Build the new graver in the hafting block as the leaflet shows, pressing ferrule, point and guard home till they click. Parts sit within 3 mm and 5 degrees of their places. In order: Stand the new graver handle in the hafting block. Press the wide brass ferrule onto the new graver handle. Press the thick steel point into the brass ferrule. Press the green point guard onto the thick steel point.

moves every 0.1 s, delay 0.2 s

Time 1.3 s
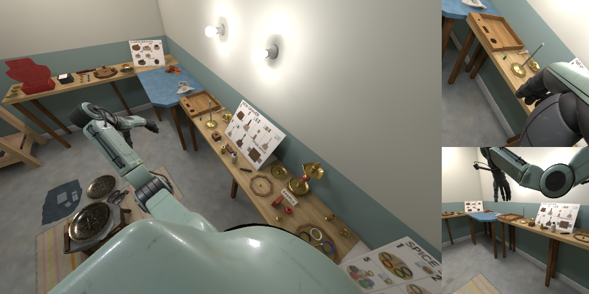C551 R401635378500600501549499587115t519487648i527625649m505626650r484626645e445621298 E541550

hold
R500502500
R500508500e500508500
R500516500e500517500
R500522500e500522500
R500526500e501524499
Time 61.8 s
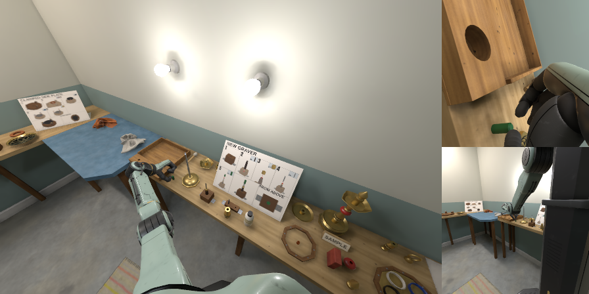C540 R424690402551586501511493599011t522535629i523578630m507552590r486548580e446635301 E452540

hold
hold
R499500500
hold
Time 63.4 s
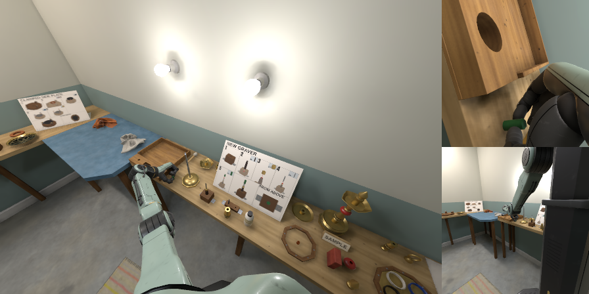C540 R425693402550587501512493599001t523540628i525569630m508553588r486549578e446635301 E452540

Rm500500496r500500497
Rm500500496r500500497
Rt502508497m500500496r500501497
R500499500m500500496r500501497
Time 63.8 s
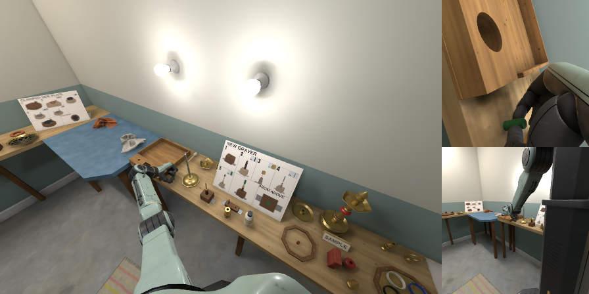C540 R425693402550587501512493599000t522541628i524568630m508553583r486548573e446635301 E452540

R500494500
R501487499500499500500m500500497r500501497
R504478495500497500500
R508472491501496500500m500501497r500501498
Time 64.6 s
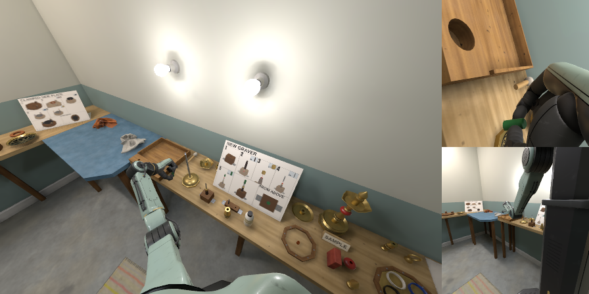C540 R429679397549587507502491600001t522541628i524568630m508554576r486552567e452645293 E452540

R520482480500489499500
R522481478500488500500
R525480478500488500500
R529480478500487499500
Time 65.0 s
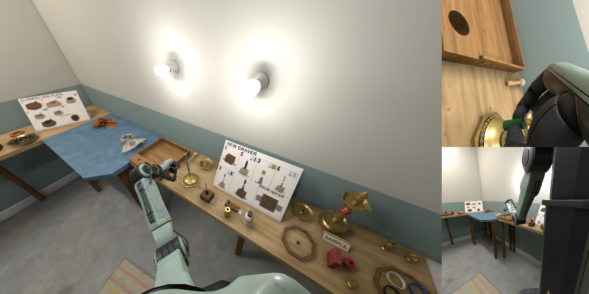C540 R438670389548587516485490598001t522541628i524568630m508554576r486552567e461655284 E452540

R533480478499485499500
R538480480499484500500
R542479482500483500500
R545480483500483500500
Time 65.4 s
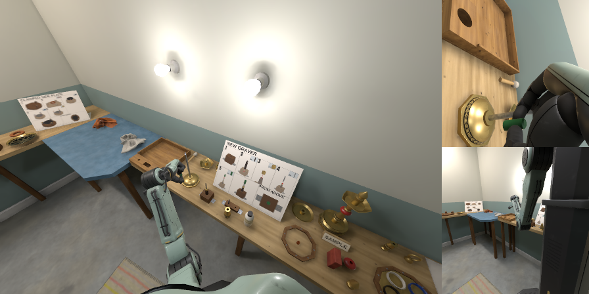C540 R452661380543586527463490592001t522541628i524568630m508554576r486552567e473662275 E452540

R546482485499483501500
R545485487499483501500
R542490488500485500500
R533500491500488500500
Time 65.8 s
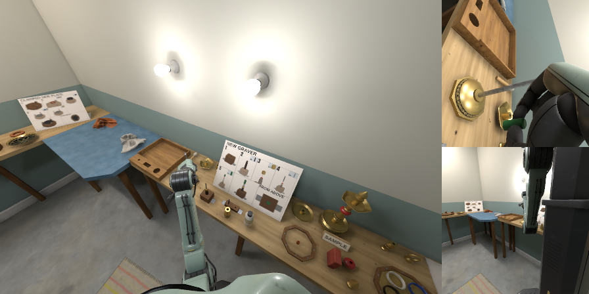C540 R471653373533587538439489579001t522541628i524568630m508554576r486552567e485665270 E452540

R524509493499492501500
R513512496499496500500
R504510499
hold
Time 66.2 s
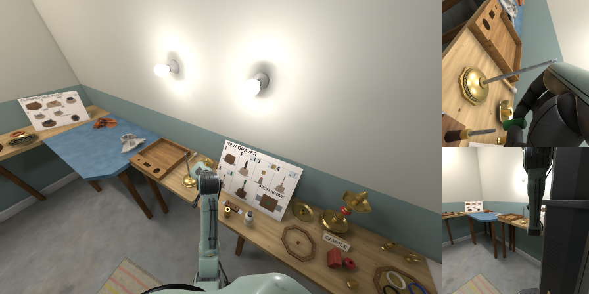C540 R481655370527587542429488570001t522541628i524568630m508554576r486552567e490667266 E452540

R500501501
hold
hold
R500502500501500499500
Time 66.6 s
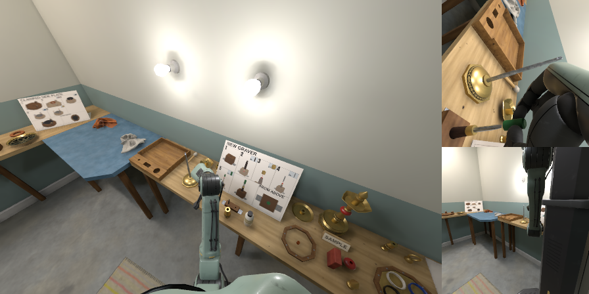C540 R482656370527587542429489570001t522541628i524568630m508554576r486552567e491667266 E452540

R500504499
R500505499501500499500
R500505500
R500506500
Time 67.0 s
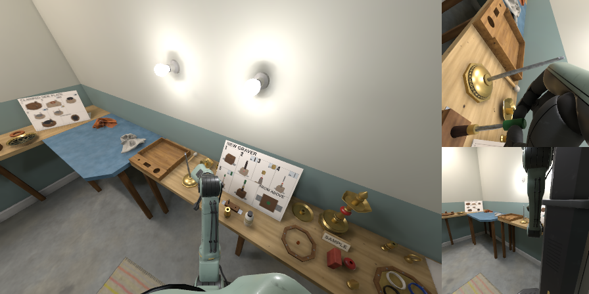C540 R482658370528586543429489570001t522541628i524568630m508554576r486552567e490668264 E452540

R500506500
R500505500
R500504500
hold
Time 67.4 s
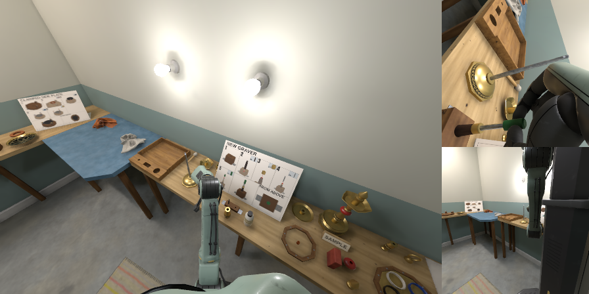C540 R482660370529586543429489570001t522541628i524568630m508554576r486552567e490668262 E452540

R500501500
hold
hold
R500504500t502510496i502490495m500500501r500499501
R500508500t503517491i504484490
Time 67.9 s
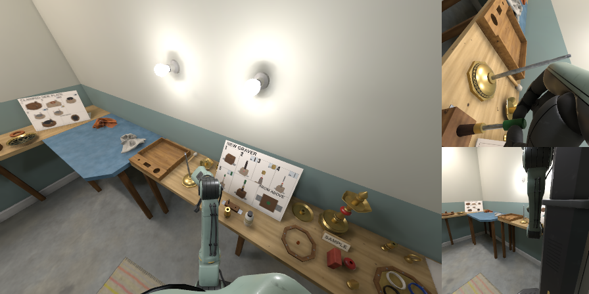C540 R482661370529586543429489570001t522541628i524568630m508554576r486552567e490668261 E452540

R500509500t503522488i504480487
R500508500
R500508500t504523488i505479487
R500508500m500500499
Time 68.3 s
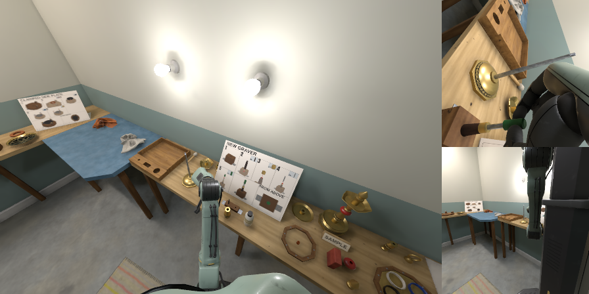C540 R482664370529586543429489570000t522541628i525568630m508554576r486551568e490669259 E452540

R500510500r500501499
R500511500
R500511500
R500509501
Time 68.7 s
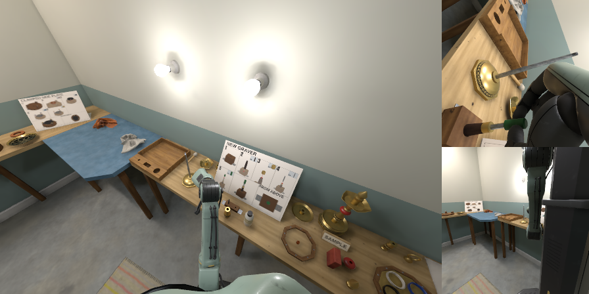C540 R482665371528585544429488570000t521542628i525568630m508554576r486552568e490669259 E452540

R500504501
R500499500t505522488
R501496500
R501494501
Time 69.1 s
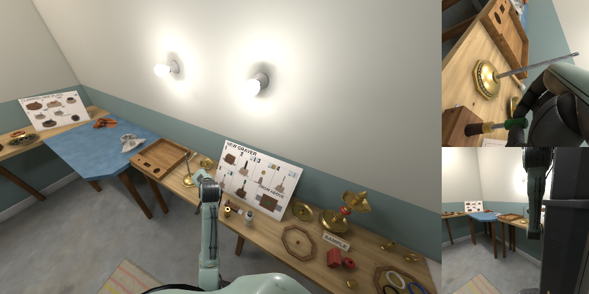C540 R481665370528586543429488570000t521542628i525568630m508554576r486552567e490669259 E452540

R500495500
hold
hold
hold
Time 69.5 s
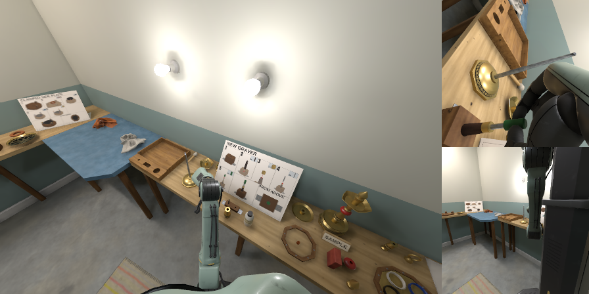C540 R482663370529586543429489570000t521542628i525567630m508554576r486552567e490669260 E452540

hold
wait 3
R500502500500504500500
R500504500500507500500t504523486
R499503500500505500500
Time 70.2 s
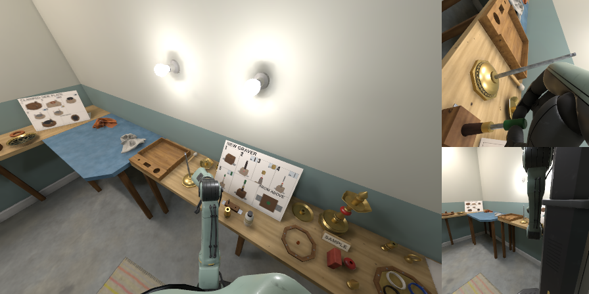C540 R482664370529586543430489570000t522541628i525567630m508554576r486552567e490669259 E452540

hold
R500500500
hold
R500500500t503518490i504484490
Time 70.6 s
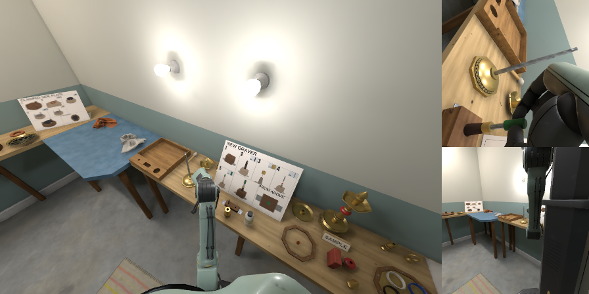C540 R482665370532586541434489574000t521542628i525567630m508554576r486552567e490669259 E452540

Rt501506497i501494497
Rt500499500i500499500
Ri500501500
R500500500t500499500
Ri500501500
Rt501497500i500502500
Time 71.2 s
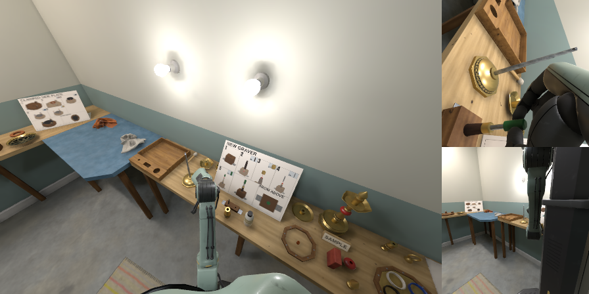C540 R482665370532586541434489574003t521539629i524569631m508554576r486552567e490669259 E452540

Rt501493501i499509499m500499504r500498503
Rt501492500i498511499m500499507r500497507
Rt501496500i499507500m500500507r500497508
Rt500501500m500500507r500498508
Rm500500507r500499506
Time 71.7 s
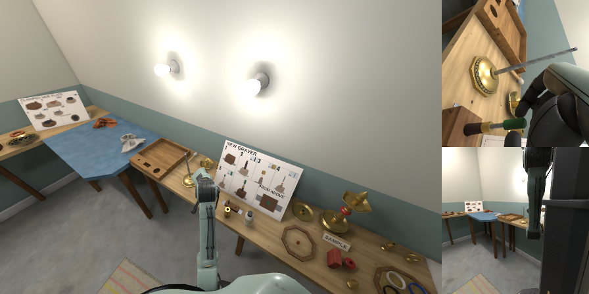C540 R482665370532586541434489574014t522532629i523579630m508553582r486549573e490669259 E452540

Rt500502500i500499500
Rm500500504
Rr500500501
R499499499
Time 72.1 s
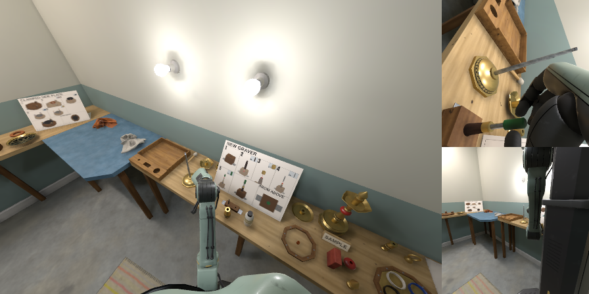C540 R482665370532586541434489574011t522535629i523578630m508552589r486548579e490669259 E452540

R498494498
R495488495
R489479491
R482472488
R475470487
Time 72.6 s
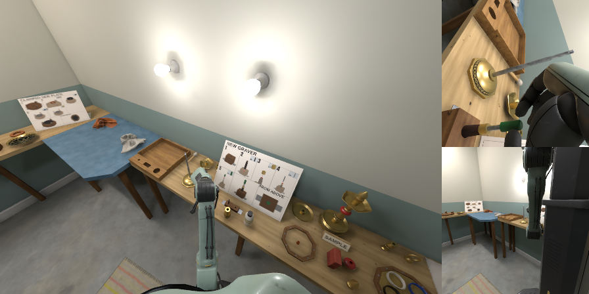C540 R480661368531586541434489574011t522535629i523578630m508552590r486548580e489668260 E452540

R470472487
R471478488
R474484491
R481490494
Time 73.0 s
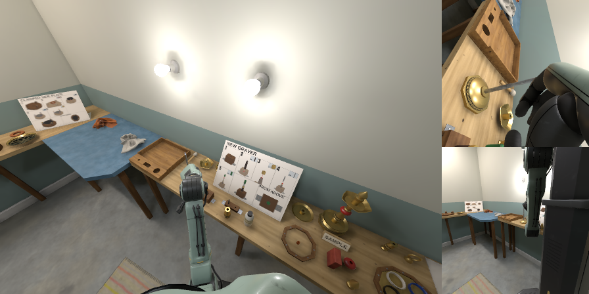C540 R469648363532585541434488574011t522535629i523578630m508552590r486548580e484667267 E452540

R488493497
R495497498
hold
hold
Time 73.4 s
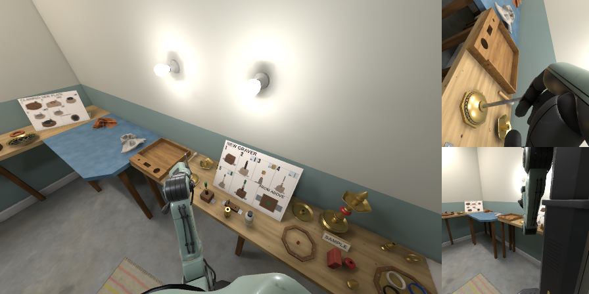C540 R461644360532586541434489574011t522535629i523578630m508552590r486548580e481666269 E452540

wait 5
R499500500
hold
hold
hold
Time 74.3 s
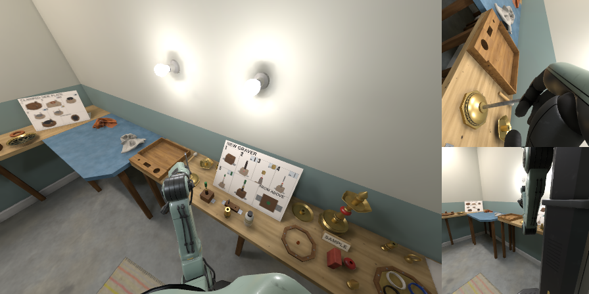C540 R461644360532586541434489574011t522535629i523578630m508552590r486548580e481666269 E452540

hold
hold
hold
hold
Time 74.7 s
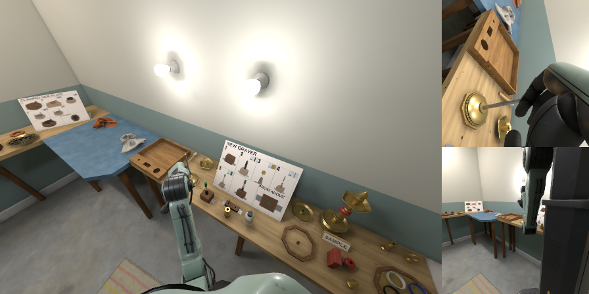C540 R461644360532586541434489574011t522535629i523578630m508552590r486548580e481666269 E452540

hold
hold
hold
hold
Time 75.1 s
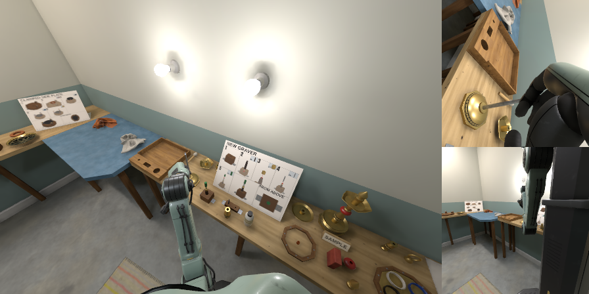C540 R461644360532586541434489574011t522535629i523578630m508552590r486548580e481666269 E452540

done
